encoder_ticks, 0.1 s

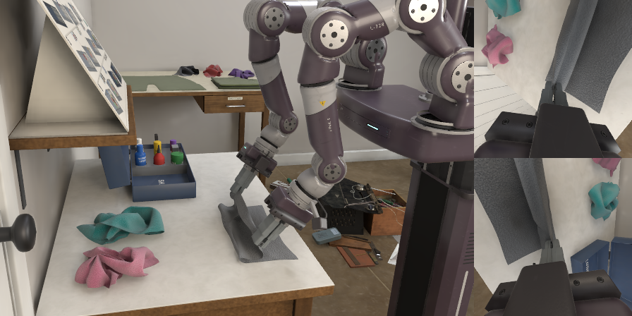R joints -10 60 19 123 0 -58 -81, 416 -124 65, 57 11 -81, 82 0 58, 3. L joints -11 40 56 97 -1 -50 -75, 418 117 52, 59 -12 -80, -81 -10 -58, 8. Torso joints 790. Base. Camera 694 976 574, -23 -91 -35, -97 23 3
1931,2726,2262,3453,2045,1391,1124,3,1921,2507,2685,3149,2041,1476,1195,8,790,0,0,2048

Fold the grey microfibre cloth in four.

1935,2707,2229,3435,2048,1479,1117,5,1926,2502,2658,3141,2045,1529,1189,4,790,0,0,2048
